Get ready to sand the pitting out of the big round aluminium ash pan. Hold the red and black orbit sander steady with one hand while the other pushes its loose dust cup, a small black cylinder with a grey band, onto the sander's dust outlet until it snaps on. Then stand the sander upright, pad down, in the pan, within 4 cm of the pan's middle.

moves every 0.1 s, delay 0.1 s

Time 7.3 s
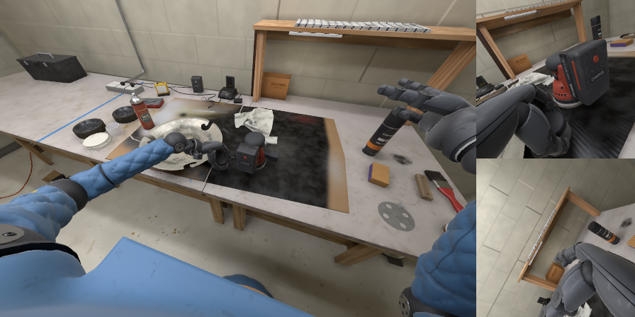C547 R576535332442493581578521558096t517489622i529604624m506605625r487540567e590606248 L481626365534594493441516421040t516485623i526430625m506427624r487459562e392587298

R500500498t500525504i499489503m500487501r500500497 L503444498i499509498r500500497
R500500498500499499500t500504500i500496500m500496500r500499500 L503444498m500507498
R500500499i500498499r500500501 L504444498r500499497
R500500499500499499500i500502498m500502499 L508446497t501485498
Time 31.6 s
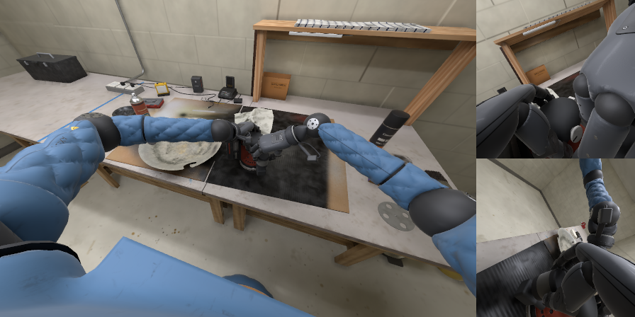C547 R522611357487594530401487498037t517519624i526573624m506572624r486543557e590569281 L513612380536592515465528411072t517495624i528403624m506411625r484415621e414559325

hold
R499503500500500498500
R499507500500500497500
R499506500500500498500
R500504499
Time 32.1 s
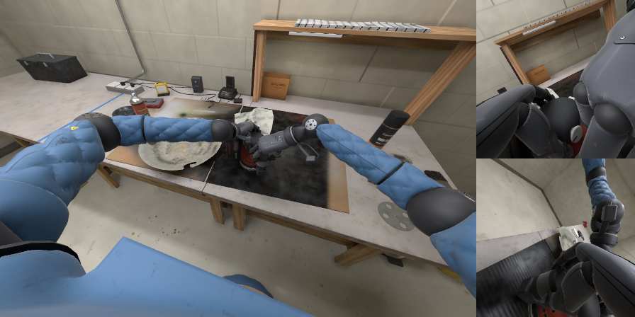C547 R522613357489595530401489498037t517519624i526573624m506572624r486543557e589569281 L513612380536592515465528411072t517495624i528403624m506411625r484415621e415559325

R500503499
R500504499e498499501
R500509499
R501513499
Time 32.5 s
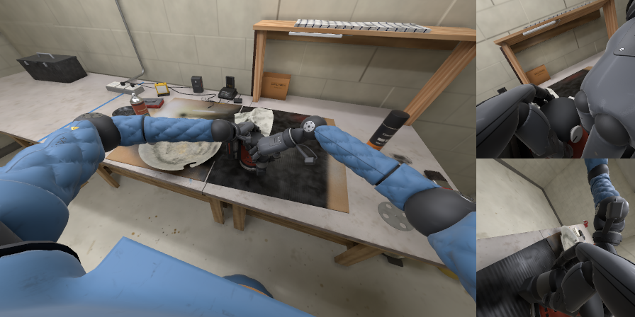C547 R522615357489595530401490498037t517519624i526573624m506572624r486543557e589569281 L513612380536592515465528411072t517495624i528403624m506411625r484415621e414559326

R501519498
R501523498t506549478
R501524499
R501523499
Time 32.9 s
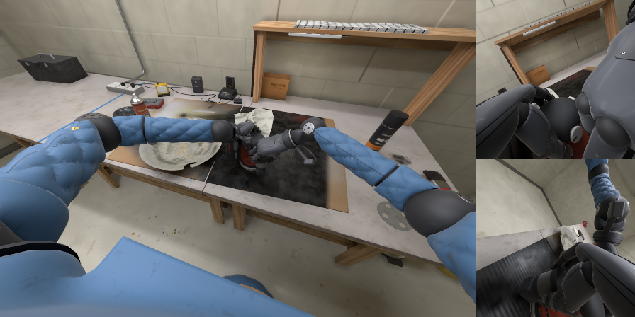C546 R521616358489594531401489498037t516519623i526573624m506572624r486543557e589570282 L513612381536592516465529411072t517495624i528403624m506411625r484415621e415559326

R501517499
R501510499
R501506499
R501503498 Lt502453491i497537497
